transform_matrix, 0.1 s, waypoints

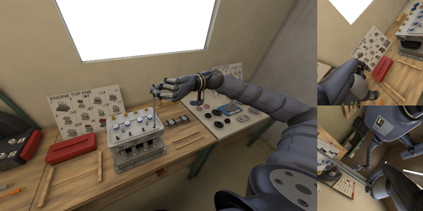R 432 -147 440, 64 77 0, -77 64 0, 3, tips 15 36 124, 23 54 125, 7 54 125, -10 42 56, -22 42 51. L 470 371 351, -1 0 -100, -91 42 1, 43, tips 15 -7 125, 15 -87 126, 6 -43 74, -10 -40 66, -21 -39 60. Base. Head -23 39. Camera 129 -34 627, 72 -31 -63, -39 -92 0
right matrix: -0.004 -0.769 0.639 0.432 0.003 0.639 0.769 -0.147 -1.000 0.005 0.000 0.440; gripper: 0.003; thumb: 0.015 0.036 0.124; index: 0.023 0.054 0.125; middle: 0.007 0.054 0.125; ring: -0.010 0.042 0.056; little: -0.022 0.042 0.051
left matrix: -0.419 -0.908 -0.008 0.470 -0.908 0.419 0.000 0.371 0.003 0.007 -1.000 0.351; gripper: 0.043; thumb: 0.015 -0.007 0.125; index: 0.015 -0.087 0.126; middle: 0.006 -0.043 0.074; ring: -0.010 -0.040 0.066; little: -0.021 -0.039 0.060
base: 0.000 0.000 0.000
head: -0.404 0.678

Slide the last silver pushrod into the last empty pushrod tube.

right matrix: -0.003 -0.767 0.642 0.432 0.002 0.642 0.767 -0.146 -1.000 0.003 -0.001 0.437; gripper: 0.000; thumb: 0.016 0.044 0.121; index: 0.023 0.051 0.123; middle: 0.006 0.051 0.123; ring: -0.011 0.042 0.056; little: -0.021 0.041 0.051
left matrix: -0.417 -0.909 -0.008 0.470 -0.909 0.417 -0.005 0.371 0.007 0.005 -1.000 0.351; gripper: 0.042; ring: -0.010 -0.039 0.065
base: 0.000 0.000 -0.001
head: -0.401 0.679
